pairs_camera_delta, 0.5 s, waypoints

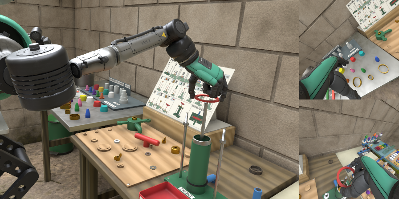R 167 -9 736, 6 78 62, 96 11 -24, 45, tips 15 5 124, 15 87 125, 7 43 69, -10 41 61, -22 40 55. L -455 -133 1308, -6 96 27, -81 11 -58, 96, tips 15 12 123, 21 -106 124, 4 -106 125, -12 -107 122, -28 -104 102. Camera 501, 6 -96 -27

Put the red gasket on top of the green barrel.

R: position x=-3 y=+70 z=+21 grip=-15 thumb thumb_x=+0 thumb_y=+5 thumb_z=+0 index index_x=+0 index_y=-6 index_z=+0 middle middle_x=+0 middle_y=+0 middle_z=+0 ring ring_x=+0 ring_y=+0 ring_z=+0 little little_x=+0 little_y=+0 little_z=+0 | L: position x=+0 y=+0 z=+0 rotation rx=+0.0 ry=-0.1 rz=+0.0
